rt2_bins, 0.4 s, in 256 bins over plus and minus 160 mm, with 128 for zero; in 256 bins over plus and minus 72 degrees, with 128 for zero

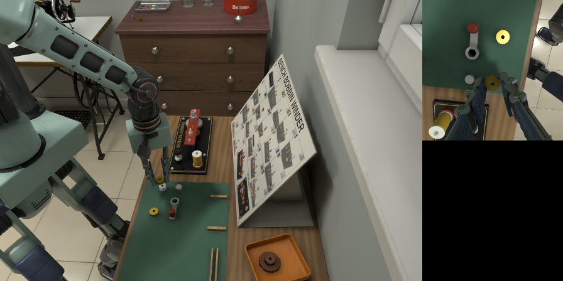R 358 149 878, 1 -1 -100, -71 -71 0, 24. Base. Camera 766 -279 1512, -37 65 -67, 89 46 -4

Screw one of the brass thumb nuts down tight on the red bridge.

0 123 185 145 128 128 200 254 128 128 128
